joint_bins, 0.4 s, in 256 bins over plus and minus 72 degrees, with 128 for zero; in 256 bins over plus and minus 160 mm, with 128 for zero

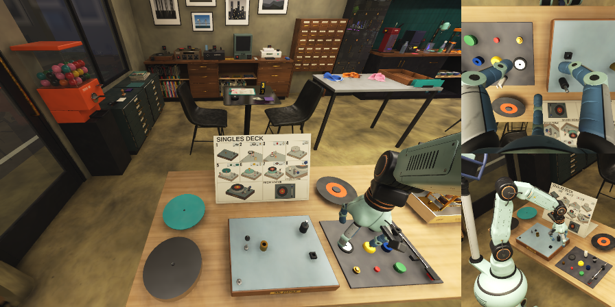R joints 28 3 123 6 48 -91, 317 -164 168, 0 1 -100, 51 86 1, 81, tips 0 -54 147, 40 23 147, -40 23 147. Torso joints 268. Base. Camera 59 205 681, 79 -5 -61, -6 -100 0

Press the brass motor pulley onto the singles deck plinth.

142 141 137 133 107 129 84 128 139 128 118 123 128 138 122 128 128 128 128 128
